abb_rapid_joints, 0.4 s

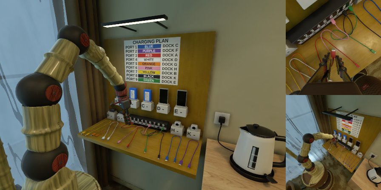R joints -6 6 27 97 -10 42 49, 599 32 106, 16 -10 -98, -58 -81 -1, 15. Torso joints 98. Base. Camera -181 -457 552, 87 42 -26, 43 -90 0
MoveAbsJ [-6.5,6.0,27.5,96.7,-10.4,41.7,49.2], vmax, fine, tool0;
g_MoveTo 14.8;
Set_torso [98.2];
Set_base [0.0,0.0,0.0];

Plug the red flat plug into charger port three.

MoveAbsJ [-4.4,8.6,26.0,94.0,-3.1,40.5,14.3], vmax, fine, tool0;
g_MoveTo 0.3;
